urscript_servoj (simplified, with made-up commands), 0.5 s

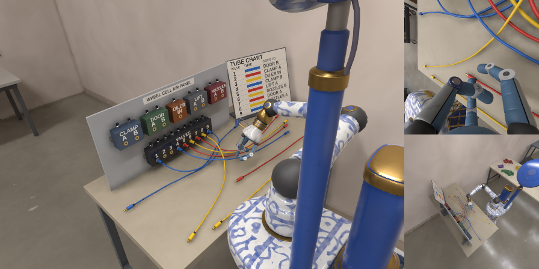R joints 99 81 82 103 136 -65 -76, 430 -206 90, 26 59 -76, -30 -70 -65, 31, tips 0 28 102, 18 10 146, -18 11 146. Torso joints 577. Base. Camera -231 572 814, 65 -57 -51, -70 -71 -9
servoj([1.7302, 1.4169, 1.4279, 1.8049, 2.3789, -1.1368, -1.3217])
rq_move(199)
set_thumb([0.000, 0.028, 0.102])
set_index([0.018, 0.010, 0.146])
set_middle([-0.018, 0.011, 0.146])
set_torso([0.577])
set_base([0.000, 0.000, 0.0000])

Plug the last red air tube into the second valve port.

servoj([1.7296, 1.5039, 1.3946, 1.7192, 2.3544, -1.3697, -1.6287])
